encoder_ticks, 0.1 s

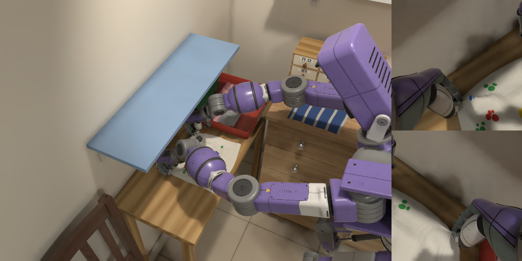R joints 111 7 -98 38 66 -45 42, 744 -64 17, 0 1 -100, 100 3 0, 0, tips 16 44 122, 21 56 126, 4 53 124, -12 50 121. L joints 105 20 -82 49 53 -51 41, 738 145 17, 0 0 -100, -100 -3 0, 0, tips 17 -44 122, 21 -58 125, 4 -53 124, -12 -52 122. Torso joints 343. Base. Camera 190 826 1168, 35 -58 -73, -88 -48 -4
3314,2133,935,2482,2801,1535,2530,0,16,44,122,21,56,126,4,53,124,-12,50,121,3248,2274,1113,2609,2654,1471,2512,0,17,-44,122,21,-58,125,4,-53,124,-12,-52,122,343,0,0,2048

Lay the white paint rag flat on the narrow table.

3312,2121,940,2456,2809,1539,2511,5,15,35,124,21,59,126,4,59,125,-12,59,121,3249,2267,1115,2591,2659,1476,2500,5,15,-35,125,21,-59,125,4,-59,126,-12,-60,122,343,0,0,2048
